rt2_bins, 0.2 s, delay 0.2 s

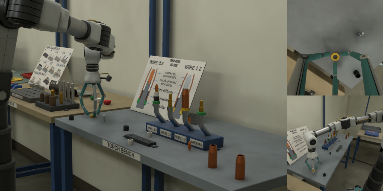R 595 154 20, 0 0 -100, -100 0 0, 41, tips 0 -27 199, 24 13 199, -23 13 199. Base. Camera -818 -1569 482, 70 69 -17, 70 -71 1

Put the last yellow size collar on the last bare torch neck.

0 128 128 128 128 128 128 195 128 128 128 128 128 128 128 128 128 128 128 128
